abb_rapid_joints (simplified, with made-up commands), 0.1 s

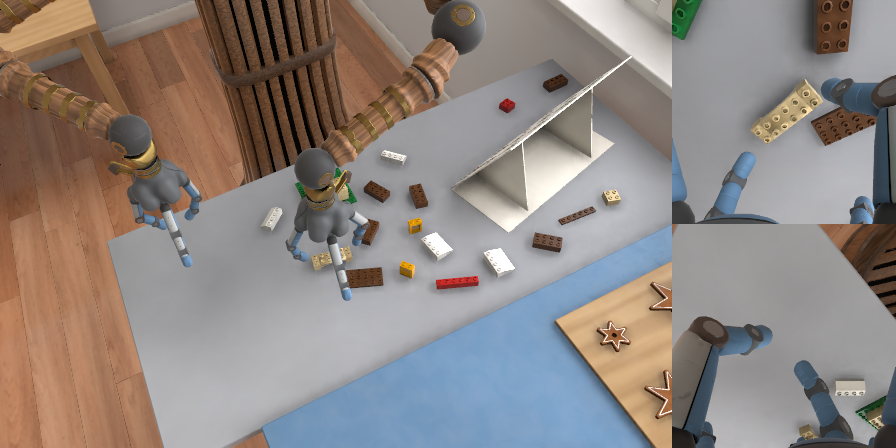R joints 97 79 -121 130 60 -74 -46, 389 -450 122, 0 0 -100, 5 100 0, 41, tips 0 -30 179, 146 0 157, 0 30 179, -146 0 157. L joints 6 66 -100 81 66 -77 -19, 598 -146 55, 0 0 -100, 16 99 0, 108, tips 0 64 179, 146 0 157, 0 -63 179, -145 0 158. Torso joints 425. Base. Camera 1342 -357 1197, -56 18 -81, 42 90 -9
T_ROB_R: MoveAbsJ [96.5,79.3,-121.5,130.4,60.4,-74.2,-46.2], v10, fine, tool0;
T_ROB_R: g_MoveTo 41.2;
T_ROB_R: Set_thumb [0.0,-30.5,178.6];
T_ROB_R: Set_index [146.3,0.0,157.1];
T_ROB_R: Set_middle [0.1,30.3,178.9];
T_ROB_R: Set_ring [-146.2,0.0,157.2];
T_ROB_L: MoveAbsJ [6.0,65.5,-100.4,80.9,66.4,-76.6,-18.9], v10, fine, tool0;
T_ROB_L: g_MoveTo 107.8;
T_ROB_L: Set_thumb [0.0,64.0,179.3];
T_ROB_L: Set_index [146.1,0.0,157.4];
T_ROB_L: Set_middle [-0.1,-63.4,179.2];
T_ROB_L: Set_ring [-145.1,0.0,158.5];
Set_torso [424.7];
Set_base [0.0,0.0,0.0];

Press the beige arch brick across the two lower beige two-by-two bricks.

T_ROB_R: g_MoveTo 41.4;
T_ROB_R: Set_thumb [0.0,-29.9,178.7];
T_ROB_R: Set_index [146.8,0.0,156.5];
T_ROB_R: Set_middle [0.1,30.7,179.0];
T_ROB_R: Set_ring [-146.8,0.0,156.5];
T_ROB_L: MoveAbsJ [5.9,65.5,-100.6,80.6,66.6,-76.4,-21.0], v30, fine, tool0;
T_ROB_L: g_MoveTo 108.3;
T_ROB_L: Set_thumb [0.0,64.3,179.3];
T_ROB_L: Set_index [146.0,0.0,157.5];
T_ROB_L: Set_middle [-0.1,-63.8,179.2];
T_ROB_L: Set_ring [-146.4,0.0,157.9];
Set_base [0.1,0.0,0.0];
